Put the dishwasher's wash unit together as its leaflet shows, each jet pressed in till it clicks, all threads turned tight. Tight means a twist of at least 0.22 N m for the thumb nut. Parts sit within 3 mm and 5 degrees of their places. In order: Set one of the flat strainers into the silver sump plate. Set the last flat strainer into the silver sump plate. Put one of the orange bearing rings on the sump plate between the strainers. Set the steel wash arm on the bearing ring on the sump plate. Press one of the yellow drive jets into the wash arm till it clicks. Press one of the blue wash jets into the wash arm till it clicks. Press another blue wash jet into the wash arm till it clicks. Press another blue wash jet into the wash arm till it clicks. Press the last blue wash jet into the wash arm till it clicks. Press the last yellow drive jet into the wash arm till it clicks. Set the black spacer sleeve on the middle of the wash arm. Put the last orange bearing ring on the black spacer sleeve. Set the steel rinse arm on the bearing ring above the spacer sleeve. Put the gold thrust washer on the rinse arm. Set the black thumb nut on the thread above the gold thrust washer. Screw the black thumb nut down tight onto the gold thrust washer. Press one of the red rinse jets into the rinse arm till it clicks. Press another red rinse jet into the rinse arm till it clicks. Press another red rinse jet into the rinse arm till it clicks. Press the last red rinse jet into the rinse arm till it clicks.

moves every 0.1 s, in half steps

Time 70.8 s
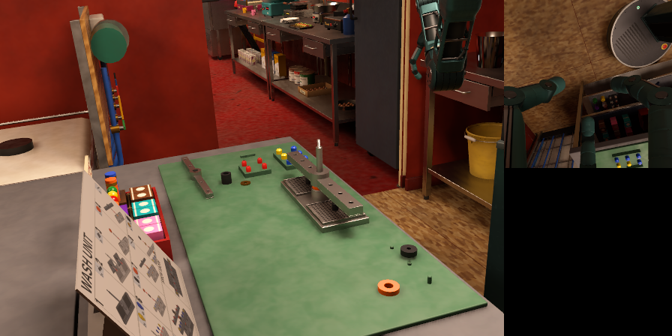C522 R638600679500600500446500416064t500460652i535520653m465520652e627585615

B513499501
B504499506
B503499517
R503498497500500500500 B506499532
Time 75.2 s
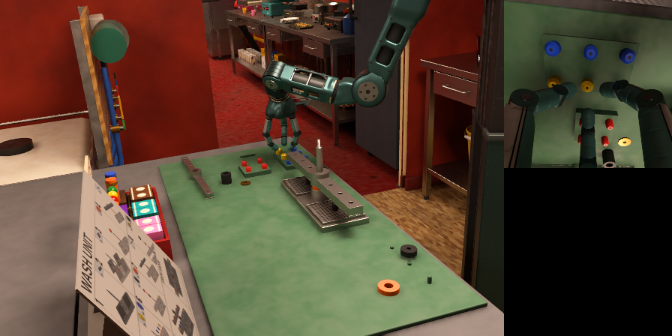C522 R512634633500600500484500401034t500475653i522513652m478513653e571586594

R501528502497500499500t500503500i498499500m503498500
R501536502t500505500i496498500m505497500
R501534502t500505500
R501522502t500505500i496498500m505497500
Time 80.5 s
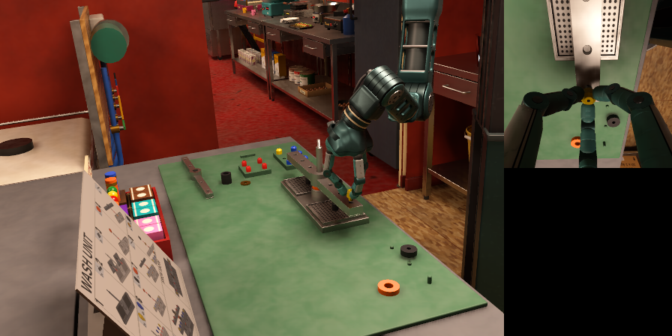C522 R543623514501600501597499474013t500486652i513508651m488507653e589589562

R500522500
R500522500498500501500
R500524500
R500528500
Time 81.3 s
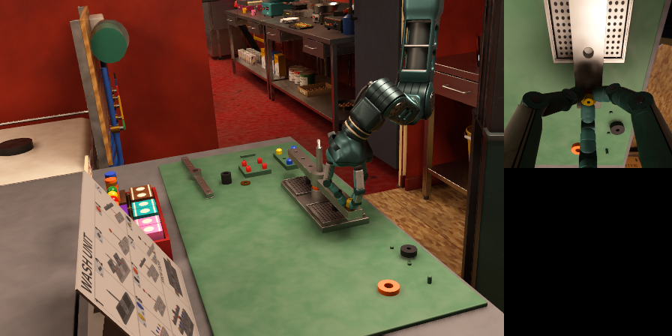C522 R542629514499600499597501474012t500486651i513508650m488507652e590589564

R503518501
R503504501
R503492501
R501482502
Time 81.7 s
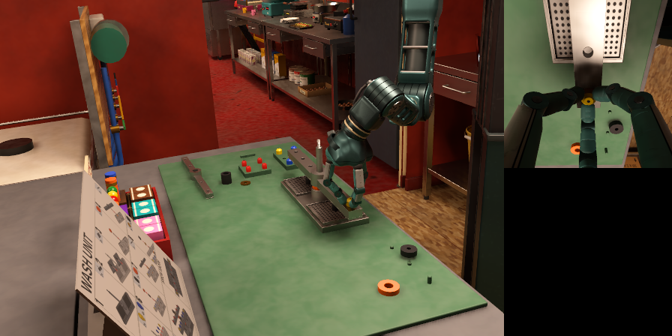C522 R542627514501600501597500474012t500486652i513508651m488507652e590590564

R503482501
R503488501t500521488i475486483m527485481
Rt500519490i478487486m524486484
hold
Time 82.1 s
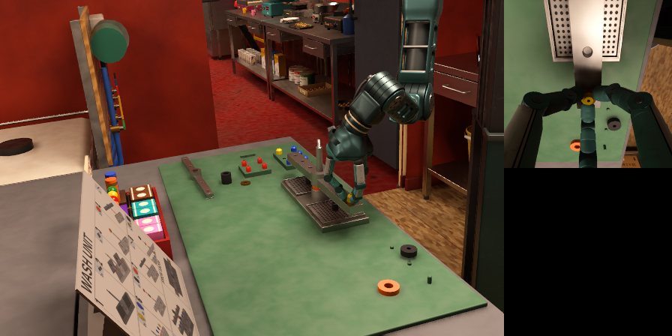C522 R543625514501600500597499474013t500486652i514508651m488507652e590589563

Rt500515493i483490490m519489489
Rt500505498i494496497m507496497
R500500500t500500499i500500499m500500499
Rt500499499i501500499m499500499
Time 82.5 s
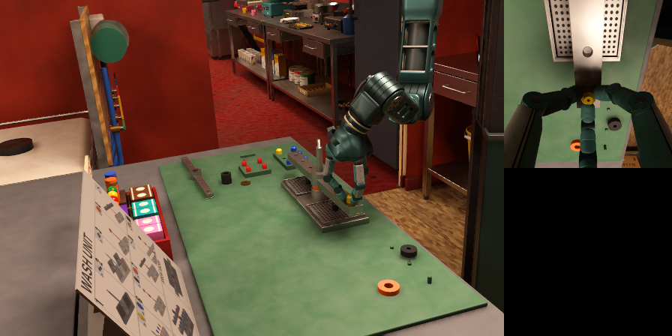C522 R543626514501600500597499474016t500484652i515509652m486508653e590589563

Rt500499499i501501499m499501499
Rt500498500i501501500m499501500
Rt500498500i502501500m498501500
hold
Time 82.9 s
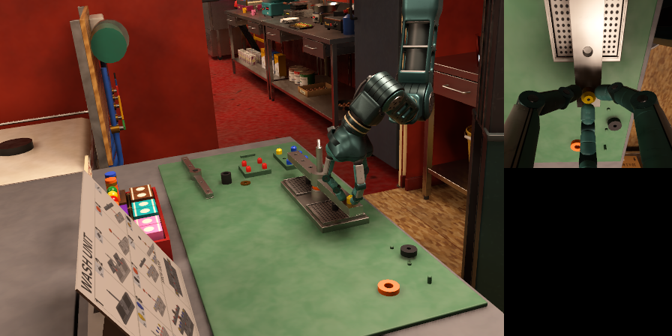C522 R543625514501600500597499474021t500481652i517510651m484509652e590589563

Rt500499500i501500500m498501500
Rt500499500i500500501m498501500
Rt500499500i500500501
Rt500499500
hold
R500496500t500496500i503502500m497502500
R496480502t500494500i505503500m495503500
R490462507500504500500m496502500
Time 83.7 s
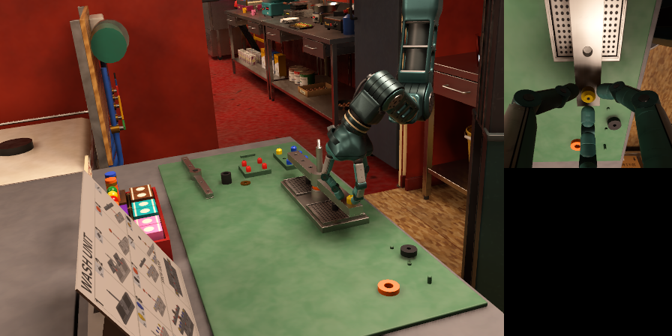C522 R542624514501600501597499474029t500477652i519511652m480511652e590589563

R464456524500512500500
R437462542500518500500
R417476555500522500500
R408490561500524500500
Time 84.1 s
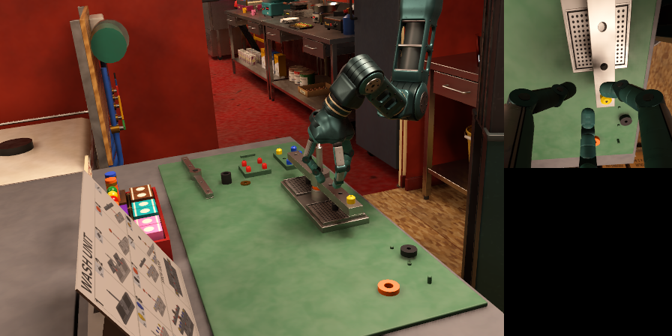C522 R532616521501600500593499464034t500474652i522513652m478513652e584588561

R405500564500524500500
R407504568501524502500
R416506573501524502500
R424508582501524502500
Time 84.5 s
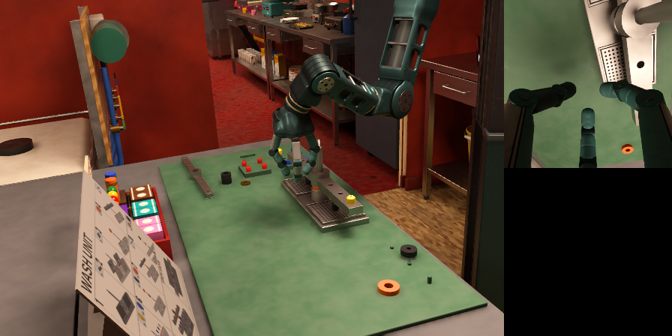C522 R513617535501600500585499448034t500474652i522513652m478513652e575586563

R439508593501524502500
R452506603501524502500
R472506608501524502500
R484508611501524502500
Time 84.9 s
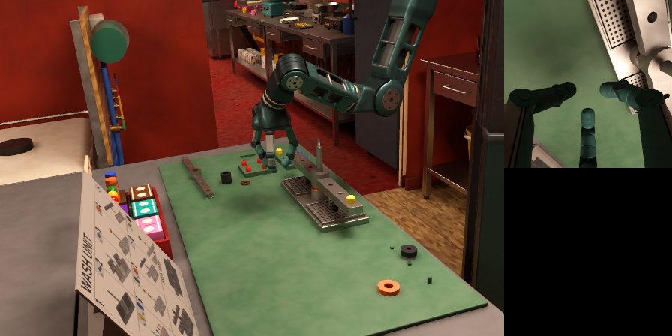C522 R502619556501600499575499434034t500474652i522513652m478513652e571586569

R499506611503524501500
R508506612502524499500
R517506612500524500500
R523508612501524502500
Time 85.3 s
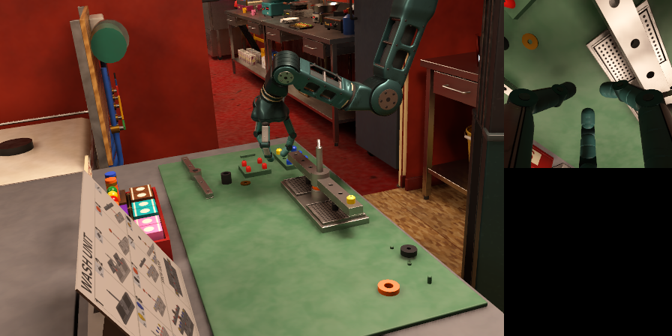C522 R503620579501600499563499422034t500474652i522513652m478513652e574587577

R529508609503524501500
R531510609502524499500
R529516609502524499500
R528522608500524500500
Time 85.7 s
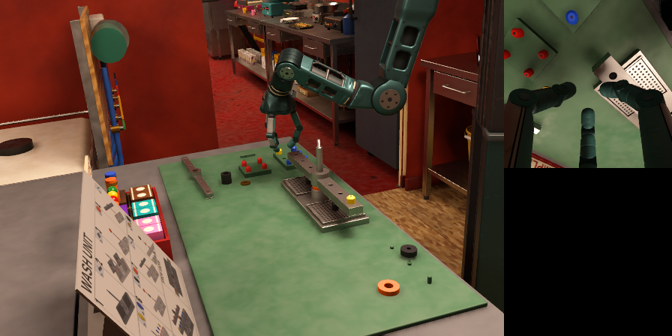C522 R509622601500600499549499413034t500474652i522513652m478513652e579589584

R526534602501522502500
R526544591503522501500
R518550564502518499500
R510548535502514499500
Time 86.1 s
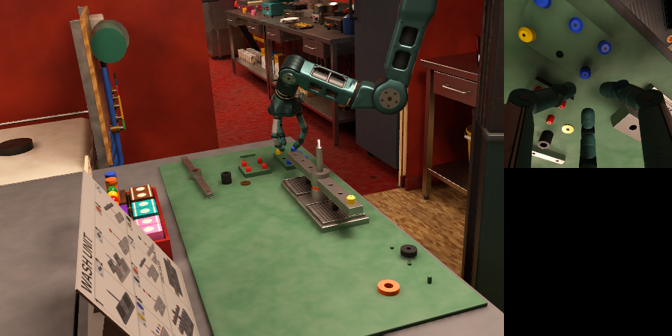C522 R514630620500600499535499406034t500474652i522513652m478513652e582590588

R504532514
hold
hold
hold
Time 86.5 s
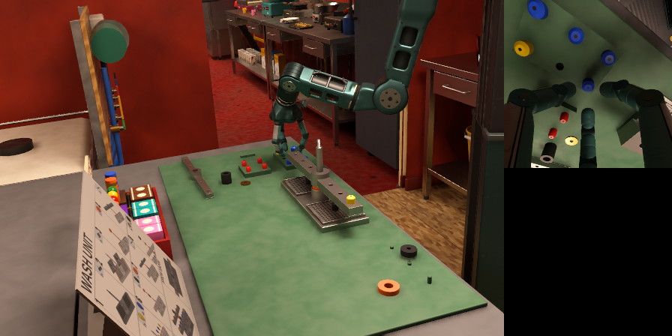C522 R515635621500600500532500405034t500474652i522513652m478513652e583590588

R500514500500502500500
R500528500t500502500i498499500m502499500
R502534499t500504500i496498500m504498500
R502532499
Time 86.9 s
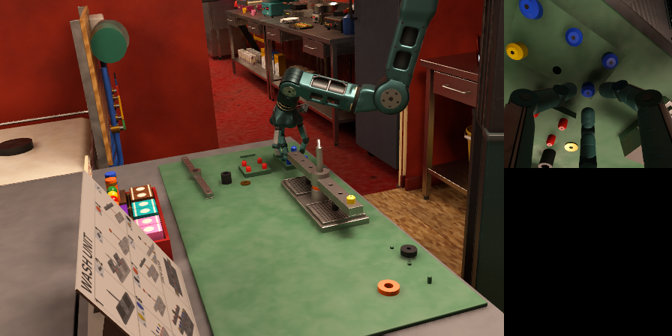C522 R515639621500600500531500405031t500476652i521512652m480512652e583590588

R500520500t500504500i496498500m504498500
R500508500t500504500i496498500m504498500
Rt500504500i496498500m504498500
Rt500504500i496498500m504497500
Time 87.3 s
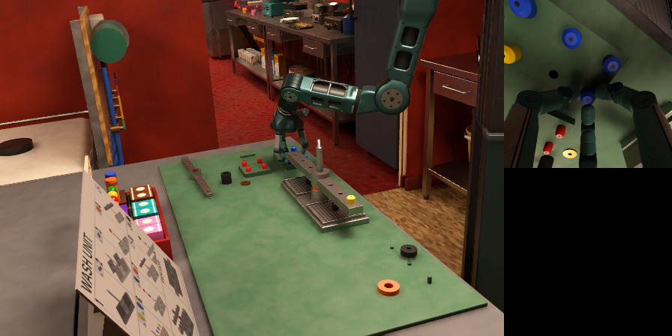C522 R515642621500600500531500405020t500481652i516509652m484509653e584590587

Rt500504500i496498500m504497500
Rt500504500i496498500m504497500
Rt500502499i496498498m504498498
Rt500508496i489493493m512493493
Rt500514492i482489488m519489487
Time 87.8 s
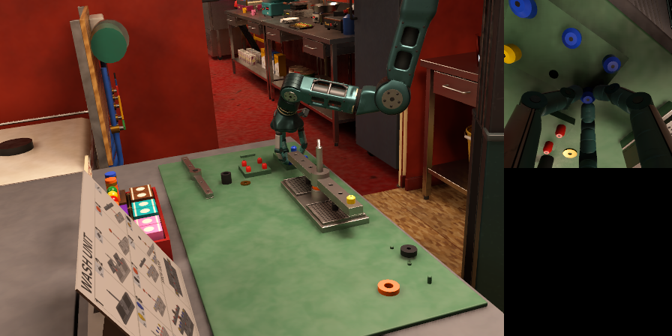C522 R515642621500600500531500405015t500484652i514508652m487507653e584590587

Rt500515492i481489488m519489487
hold
hold
R500478500501498502500
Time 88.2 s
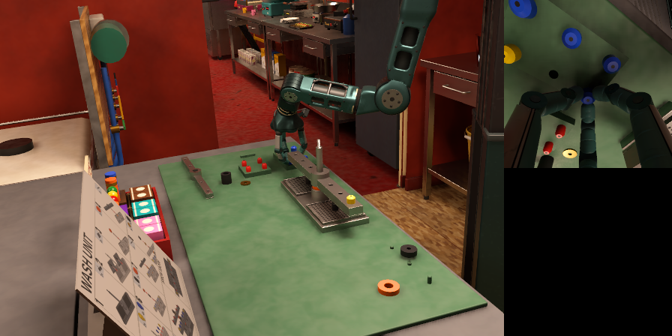C522 R515642621500600500531500405013t500485652i513508652m488507652e584590587

R498452496501492502500
R497430482500482500500
R495422463499472498500
R490426441500466500500
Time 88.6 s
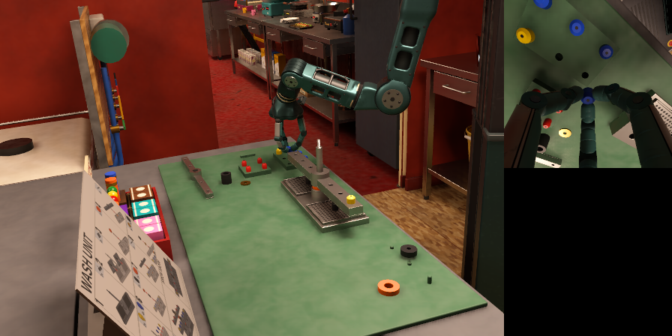C522 R514629618500600500542500409013t500485652i513508652m488507652e584590587

R487440423500462500500
R486456410500462500500
R485468404500462500500
R487478401497464499500
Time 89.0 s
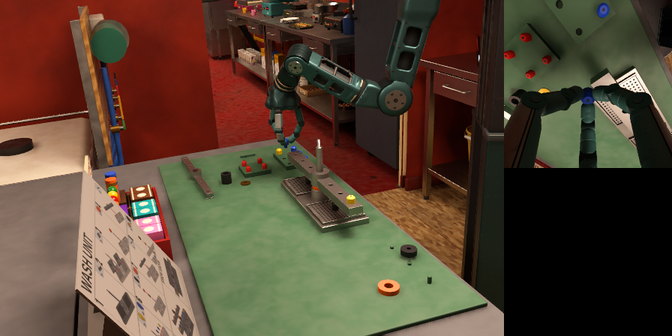C522 R512619600499600501564501424013t500485652i513508652m488507652e583590584

R486484400497464499500
R485488398498464501500
R487490397500462500500
R491492397500462500500
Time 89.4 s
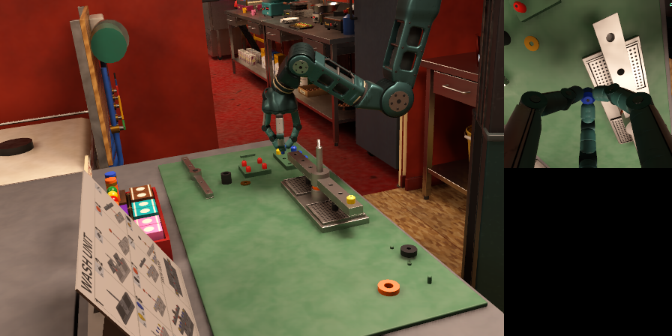C522 R509616579499600501582501443013t500485652i513508652m488507652e581590579

R496492398498464501500
R503492399498464501500
R510490400498464501500
R521488402500464500500
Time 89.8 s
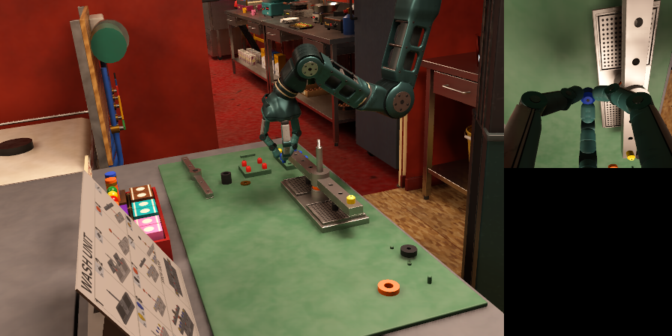C522 R509615558499600501594501466013t500485652i513508652m488507652e580589574

R534488405499464498500
R548488412499462498500
R562488421498462501500
R576490433498464501500
